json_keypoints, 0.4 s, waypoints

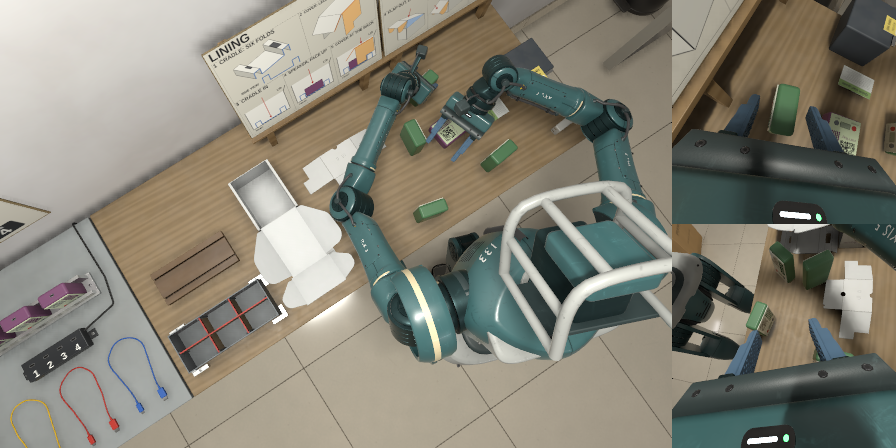R 389 -1 228, -38 57 -73, 84 55 0, 64. L 614 -55 119, 31 -60 -74, -88 -47 1, 64. Base. Camera 149 352 1267, 14 -4 -99, -31 -95 0
{"right": {"points": [434.9, -69.6, 315.6, 354.2, -24.5, 228.2, 424.7, 21.9, 227.8]}, "left": {"points": [576.8, 17.2, 207.8, 577.4, -74.2, 119.5, 651.2, -35.1, 119.1]}, "base": [0.0, 0.0, 0.000]}

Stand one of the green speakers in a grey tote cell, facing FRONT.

{"right": {"points": [434.9, -69.8, 315.5, 354.2, -24.7, 228.1, 424.7, 21.8, 227.8]}, "left": {"points": [574.9, 9.4, 180.9, 575.6, -82.2, 92.9, 649.6, -43.6, 92.9]}, "base": [0.0, 0.1, 0.000]}
